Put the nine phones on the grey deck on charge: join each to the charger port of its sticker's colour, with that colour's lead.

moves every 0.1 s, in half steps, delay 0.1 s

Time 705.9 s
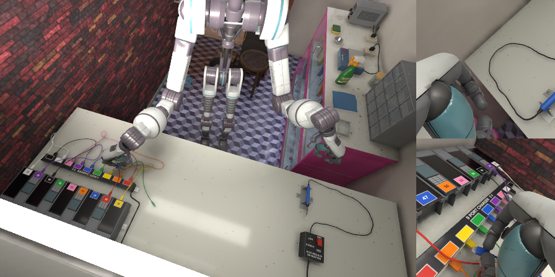C560 R392754353494599489401496513000t525544633i528571636m509556578e455745461 L650727356500600500416500554003t524459633i527425635m509445593e627745459

R436534421499544502500
R456530424499528504500
R469524434499516504500
R481516451499508502500
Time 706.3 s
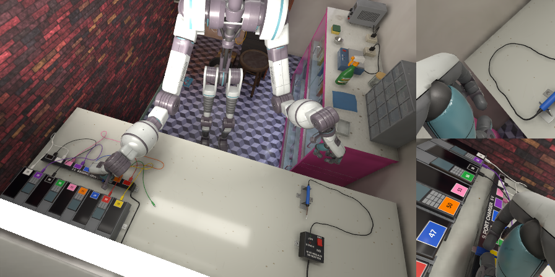C560 R379761337491599492409495540000t524544633i528571636m509556578e453727438 L649727356500600500416500554003t524459633i527425635m509445593e627745459

R488512466
R494506481
hold
hold
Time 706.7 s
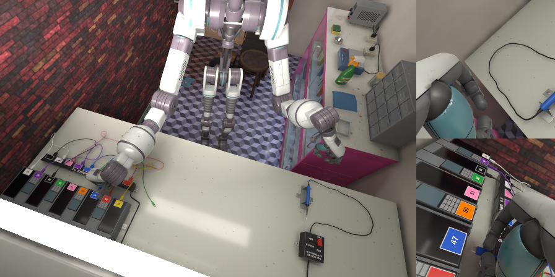C560 R377763330491599492410495542000t524544633i528571636m509556578e451718430 L649727356500600500416500554003t524459633i527425635m509445593e627745459

hold
R496500495502502499500
R495500489504502499500
R494500487
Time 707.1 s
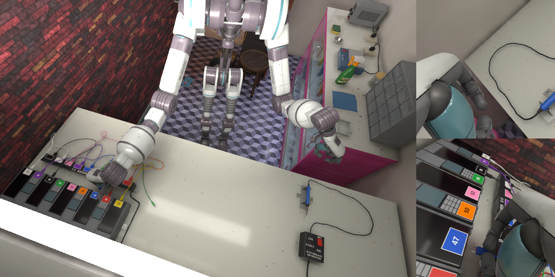C560 R377763330491599493410495543000t524544633i528571636m509556578e451717430 L649727356500600500416500554003t524459633i527425635m509445593e627745459

hold
R499500498
hold
hold
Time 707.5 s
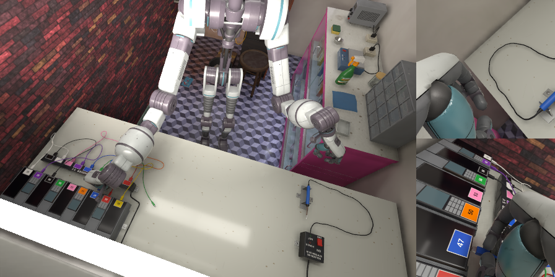C560 R376763328491599494410494543000t524544633i528571636m509556578e450714427 L649727356500600500416500554003t524459633i527425635m509445593e627745459

hold
hold
hold
R498502501499502498500
R498502501499502496500
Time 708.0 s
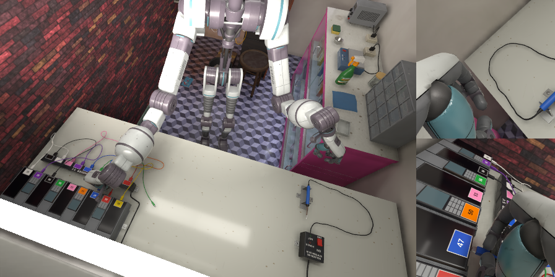C560 R376763328491599493410495543000t524544633i528571636m509556578e450713427 L649727356500600500416500554003t524459633i527425635m509445593e627745459

R499502498
R499500496499500498500
R498500494
R498500494
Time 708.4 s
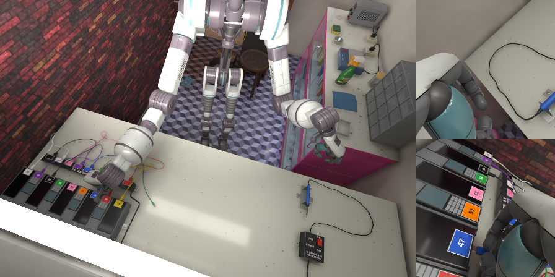C560 R376763328493600493410497544000t524544633i528571636m509556578e450713427 L649727356500600500416500554003t524459633i527425635m509445593e627745459

R499500496
hold
hold
R498500494503498503500t503513494i502486491
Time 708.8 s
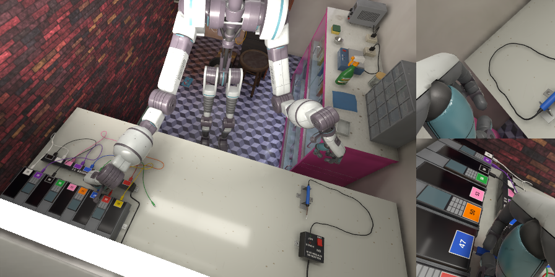C560 R376763328493600493410497544000t524544633i528571636m509556578e449712426 L649727356500600500416500554003t524459633i527425635m509445593e627745459

R498500492506498506500
R499500490t504515494i503484491
R499500490
hold
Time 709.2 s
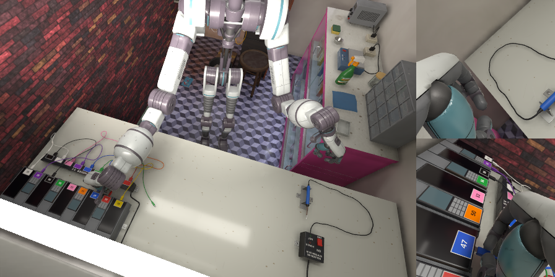C560 R376763327490599496410493543000t523544633i527571636m509556578e449710425 L650727356500600500416500554003t524459633i527425635m509445593e627745459

hold
R498502494
hold
hold
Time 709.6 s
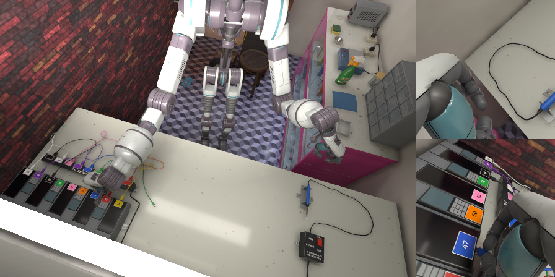C560 R376763327490599496410493543000t523544633i528570636m509556578e449709425 L650727356500600500416500554003t524459633i527425635m509445593e627745459

R499500498
R500500500t503511495i502488493
Rt501504499i500496498
R500500500t499500500i500501500
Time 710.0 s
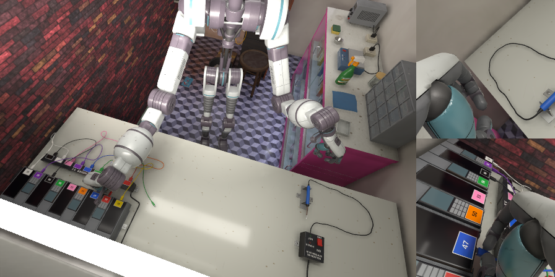C560 R376763327490599496410493543000t523544634i528570636m509556578e449710425 L649727356500600500416500554003t524459633i527425635m509445593e627745459

Rt500499500
Rt500498500i500502500
hold
Rt500496500i499504500m500500501
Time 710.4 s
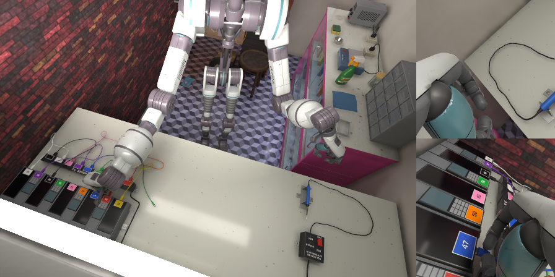C560 R376763327490599496410493543001t523543634i528572636m509556578e449710425 L649727356500600500416500554003t524459633i527425635m509445593e627745459

R500500500t500498500m500499506
Ri499502499m500498509
Rt501501500m500498509
R501500502m500500507
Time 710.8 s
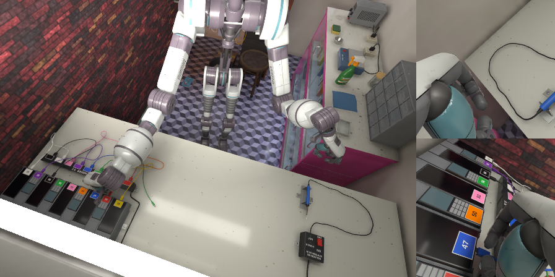C560 R376763327490599496410493543003t523541634i527575636m509554587e449710425 L649727356500600500416500554003t524459633i527425635m509445593e627745459

R503500510494498494500m500500505
R503502518490494488500
R503508524493496492500m500500502
R504512520497498497500
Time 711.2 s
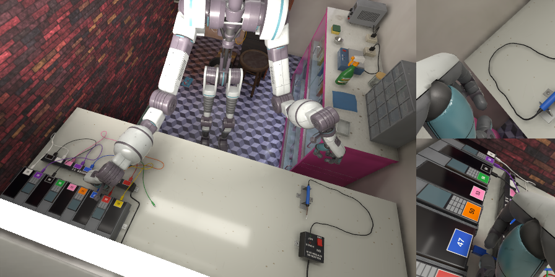C560 R376763329495599491409500541002t524541634i527575636m509554592e450715428 L649728356500600500416500554003t524459633i527425635m509445593e627745459

R505510511
hold
hold
Rt500502500i500498500
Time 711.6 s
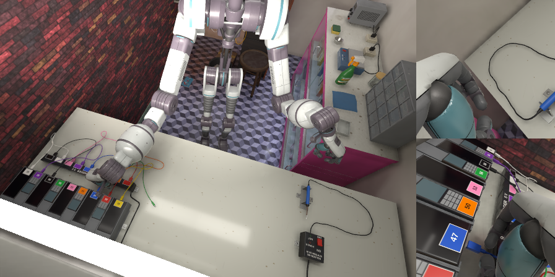C560 R377765331496599490409500540003t524541634i527575636m509554593e451719431 L649727356500600500416500554003t524459633i527425635m509445593e627745459

Rt500505500i501495500
Ri501495500
Rt500504500i501495500
Rt500504500i500495500
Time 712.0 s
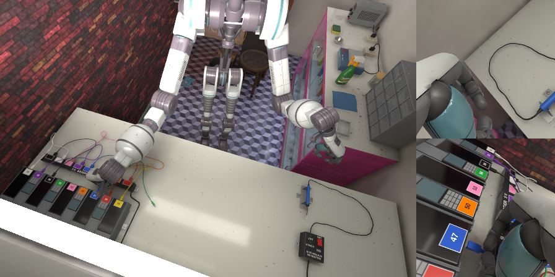C560 R377765331496599490409500540000t524546634i527570636m509554593e451719431 L649727356500600500416500554003t524459633i527425635m509445593e627745459

Ri500495500
Rt500504499i500495499
R500494500t500505499i501495498
R499488498t500505499i501495498
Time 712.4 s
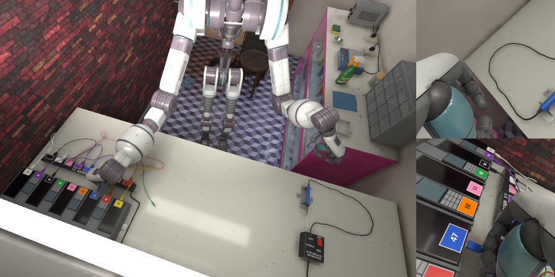C560 R377764331496599490409500540000t524549634i528566636m509554593e451719431 L649727356500600500416500554003t524459633i527425635m509445593e627745459

R499492496t501503498i501497498
R498498492t502508495i502491495m500500497
R499502490t502513492i503487492m500499496
R498500488t502514492i502486492m500500496
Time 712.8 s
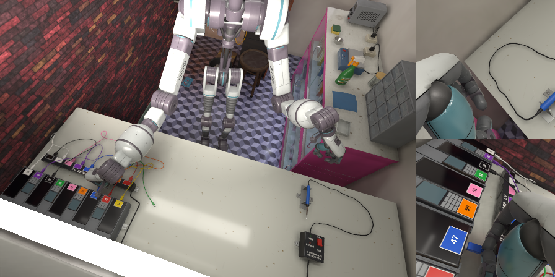C560 R377763331496599490409500541000t524550634i528565635m509554591e450718431 L649727356500600500416500554003t524459633i527425635m509445593e627745459

R498502486i503487492m500500496
R495502485m500500496
R495502485m500500496
R497502484m500500496
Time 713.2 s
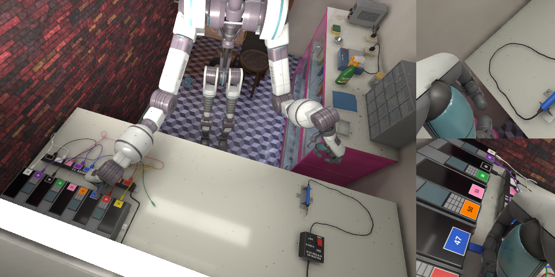C560 R377763329496599490409500541000t524550633i528564635m509554586e450716429 L649727356500600500416500554003t524459633i527425635m509445593e627745459

Rm500500496
Rm500500496
Rm500501497
Rm500501498
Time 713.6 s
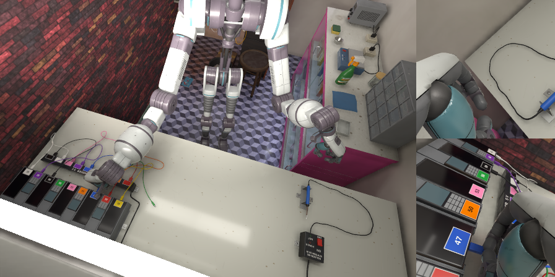C560 R377763329496599490409500541000t523550633i528565635m509554581e450716429 L650727357500600500416500554003t524459633i527425635m509445593e627745459

Rm500501498
R498500494m500501499
R501500502
R501502502t502508495i502493495m500500503
Rt501497498i500504498m500500507
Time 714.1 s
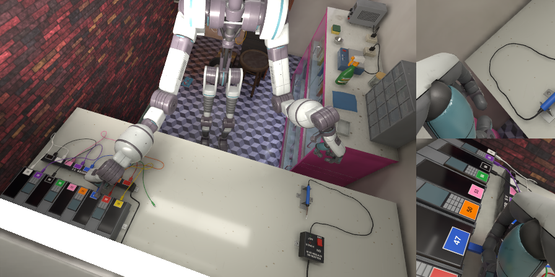C560 R377763330496599490409500541000t524550633i528564635m509556578e450717430 L650727356500600500416500554003t524459633i527425635m509445593e627745459

Rt500490501i498511500m500497510
Rt500489501i498512501m500498510
Rt500491501i498509501m500500507
Rt500497500i499503501
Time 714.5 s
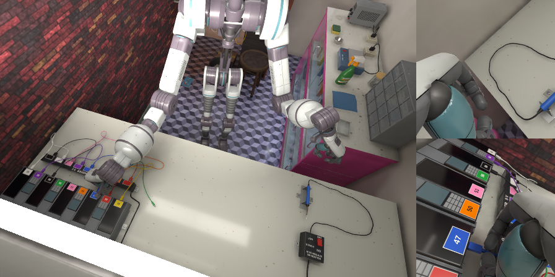C560 R377763330496599490409500540001t524543633i527574635m509553589e450717430 L650727356500600500416500554003t524459633i527425635m509445593e627745459

hold
R501496502i500499500
R502478508
R505460515500504500500
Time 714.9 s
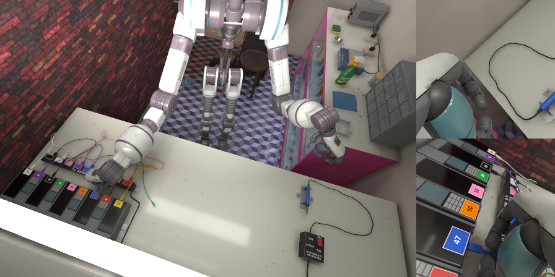C560 R377763330496599490409500540006t524539633i526577636m509554592e450717430 L649727356500600500416500554003t524459633i527425635m509445593e627745459

R513454536500516500500
R524460558500532500500
R530472579500554500500
R534480590501572498500
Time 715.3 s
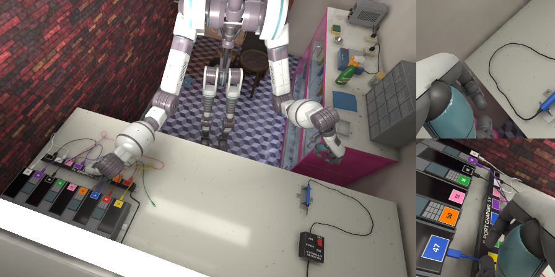C560 R379755337495599490414501551006t524539633i526577635m509554592e453721433 L649727356500600500416500554003t524459633i527425635m509445593e627745459

R531490582502576499500e549492477
R525502570502572499500e580472455
R526510563504570499500e594452440
R529518567504574499500e588438438
